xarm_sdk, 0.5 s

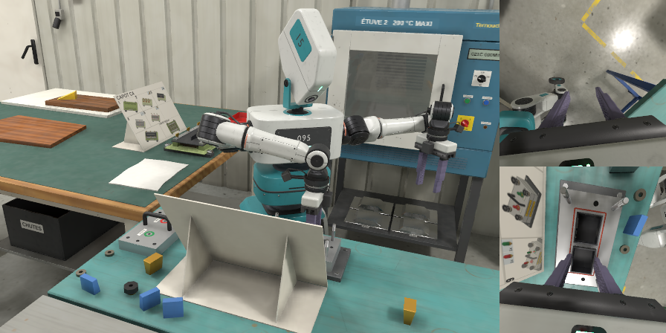R 473 -78 963, 1 0 -100, -82 58 0, 54. L 310 400 1027, 0 0 -100, 97 24 0, 64. Base. Camera 1488 -514 1622, -90 22 -37, 23 97 1
right.set_servo_cartesian([472.6, -78.4, 963.0, -179.9, 0.4, -125.2])
right.set_gripper_position(358)
left.set_servo_cartesian([310.2, 399.8, 1027.0, -179.8, 0.0, 103.7])
left.set_gripper_position(424)
base.move(0.0, 0.0, 0.0)

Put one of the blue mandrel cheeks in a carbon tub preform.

right.set_servo_cartesian([472.6, -78.4, 973.9, -179.9, 0.4, -124.3])
right.set_gripper_position(457)
left.set_servo_cartesian([310.3, 400.1, 1026.8, -179.8, 0.0, 103.7])
base.move(0.0, 0.1, 0.0)
